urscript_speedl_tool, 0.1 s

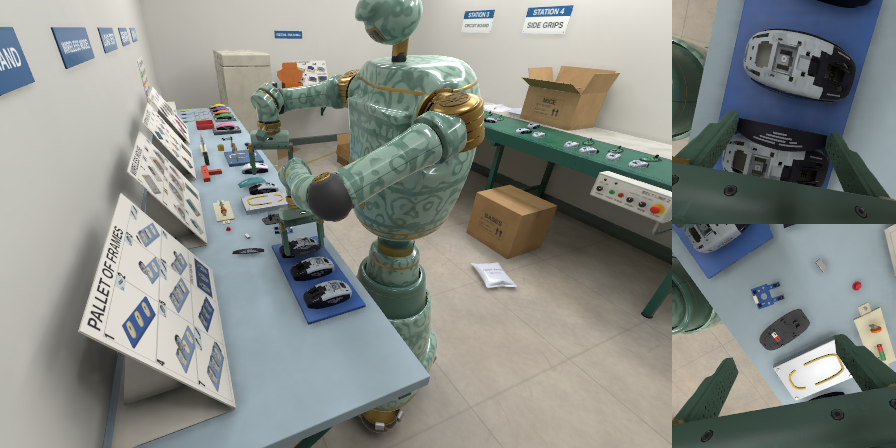R -194 383 988, -1 100 0, -99 -1 -14, 103. L -80 538 786, 11 96 -25, -90 -1 -43, 93. Base. Camera 583, 1 51 86, 100 -2 0

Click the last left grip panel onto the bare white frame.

speedl(in_tool([0.000, 0.000, 0.000, 0.00, 0.00, 0.00]), a=5) # right
rq_move(17) # right
speedl(in_tool([-0.034, 0.001, 0.027, 0.01, 0.39, 0.01]), a=5) # left
rq_move(41) # left
set_base([0.000, 0.000, 0.00])
